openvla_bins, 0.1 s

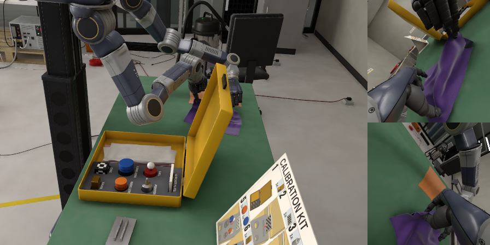R 59 -99 1534, 21 84 49, 5 -51 86, 0, tips 15 39 123, 17 52 125, 7 45 63, -10 43 56, -22 41 51. L 204 -54 1595, 3 98 20, 7 -20 98, 61, tips 16 3 124, 15 -103 124, 7 -44 74, -10 -40 66, -21 -39 60. Base. Camera 771, 6 -86 -50

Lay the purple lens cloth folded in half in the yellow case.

128 128 128 128 128 128 0 128 128 128 128 128 128 128 128 128 128 128 128 128 128 128 128 127 127 128 128 128 167 128 128 128 128 129 128 128 128 128 128 128 128 128 128 128 128 128 128
